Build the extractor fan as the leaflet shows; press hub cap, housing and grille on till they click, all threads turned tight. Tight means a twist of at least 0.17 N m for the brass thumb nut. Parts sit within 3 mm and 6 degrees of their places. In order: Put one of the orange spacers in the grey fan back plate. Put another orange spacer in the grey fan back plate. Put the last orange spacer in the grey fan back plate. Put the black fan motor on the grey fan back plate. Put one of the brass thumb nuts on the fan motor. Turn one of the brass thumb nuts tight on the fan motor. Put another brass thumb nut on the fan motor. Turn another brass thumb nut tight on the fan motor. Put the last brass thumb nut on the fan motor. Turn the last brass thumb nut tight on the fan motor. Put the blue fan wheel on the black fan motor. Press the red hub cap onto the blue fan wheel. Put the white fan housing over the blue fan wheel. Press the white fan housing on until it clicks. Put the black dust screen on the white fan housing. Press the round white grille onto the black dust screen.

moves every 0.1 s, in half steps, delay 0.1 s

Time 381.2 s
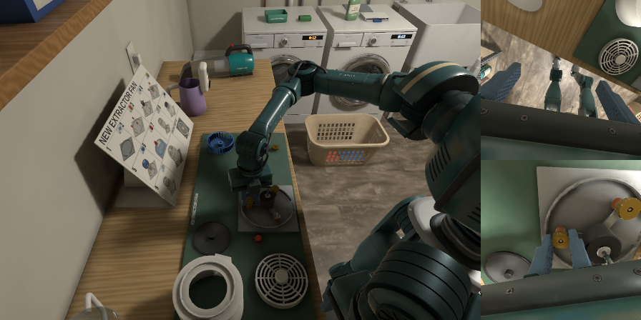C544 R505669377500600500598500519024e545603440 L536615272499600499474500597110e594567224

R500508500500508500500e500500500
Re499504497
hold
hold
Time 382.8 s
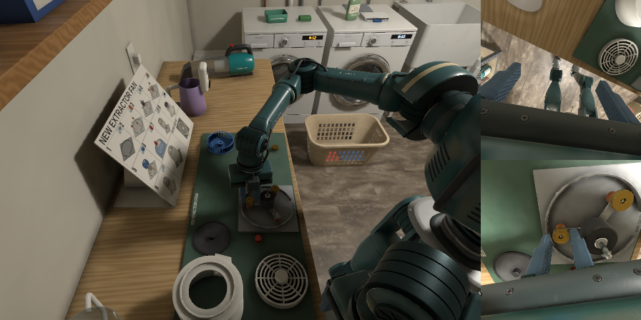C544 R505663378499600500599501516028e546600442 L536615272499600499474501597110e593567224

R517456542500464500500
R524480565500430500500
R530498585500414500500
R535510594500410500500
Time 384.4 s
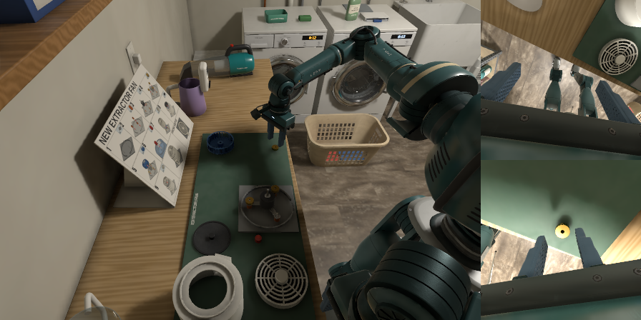C544 R530668443500600500437501578042e596591472 L536615272499600499474500597110e593567224

hold
hold
R501514498
R501528498
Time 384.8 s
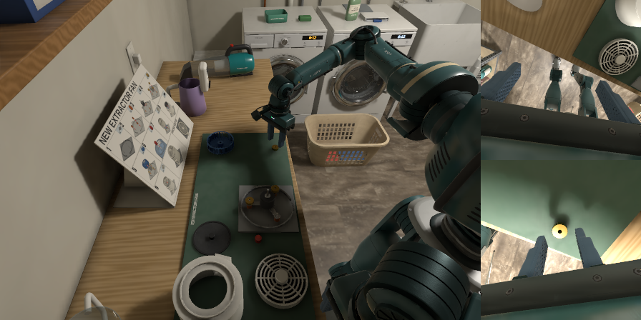C544 R530669443500600500437500578042e595591472 L536615272499600499474501597110e593567224

R498530499
R500526500500500500474
R501516498
hold
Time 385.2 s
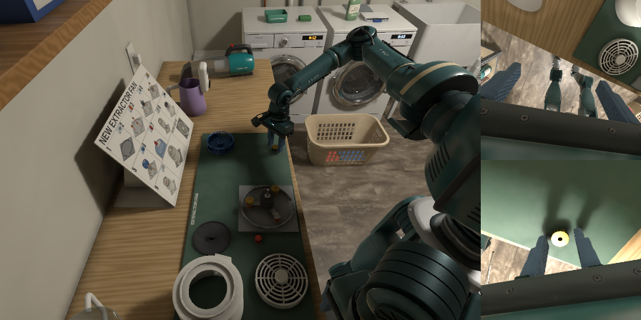C544 R530675443500600500437500578030e594591471 L536615272499600499474501597110e593567224

hold
hold
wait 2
R498478488500494500500
R499456471500484500500
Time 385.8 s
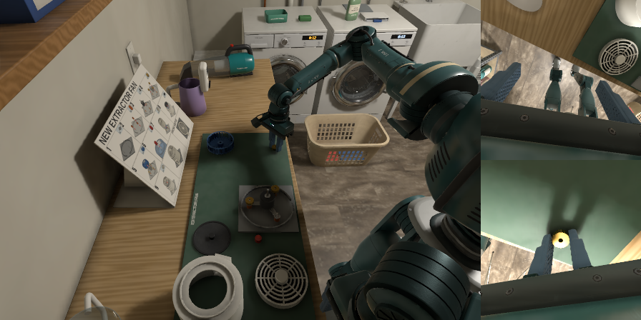C544 R530674442501600500437500578024e594591471 L536615272499600499474501597110e593567224

R498452445502454501500
R497460422502424501500
R494464408500412500500
R494464404500412500500
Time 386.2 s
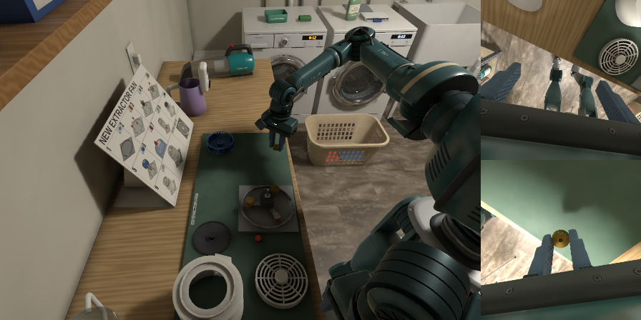C544 R529664428500600500411499545024e588592470 L536615272499600499474501597110e593567224

R495464402500412500500
R493464401500412500500
R493466401500412500500
R495466402500412500500e420504459
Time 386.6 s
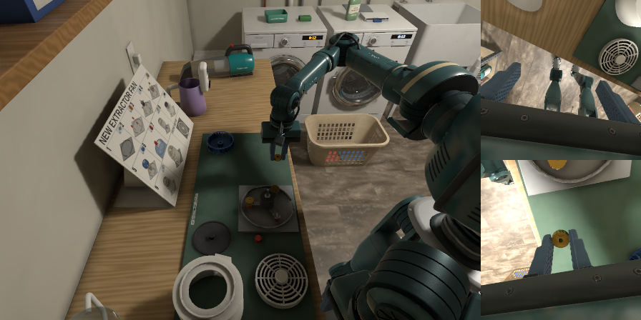C544 R527656407500600500402500479024e572595464 L536615272499600499474501597110e593567224

R495464402500412500500e418498449
R495464402500414500500e420498443
R493466401500412500500e421498435
R494470404500412500500e425492428
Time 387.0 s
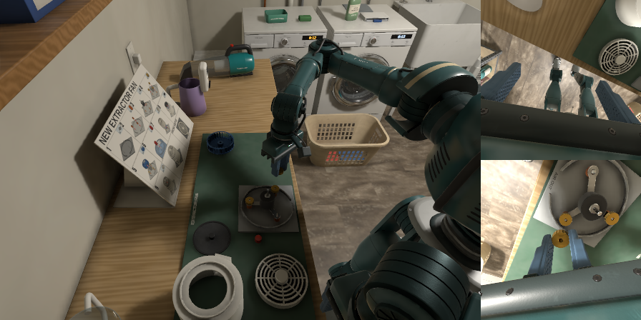C544 R526648385500600500437500422024e554595452 L536615272499600499474501597110e593567224

R495490417500420500500
R496514435500434500500
R497546457498462499500
R500574476498488499500
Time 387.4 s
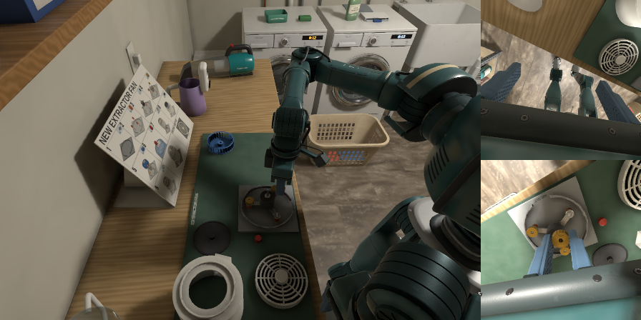C544 R525648368500600500488500401024e544596440 L536615272499600499474501597110e594568225

R500576491
R499558497
R500532500
hold
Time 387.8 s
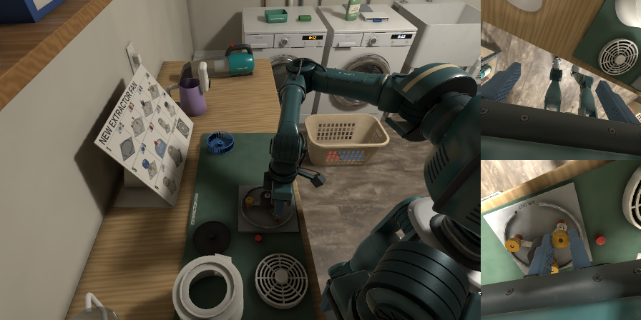C544 R525663366500600500489500401024e543602438 L536615272499600499474501597110e594568225

hold
hold
R500500500
R500504500
R500508500
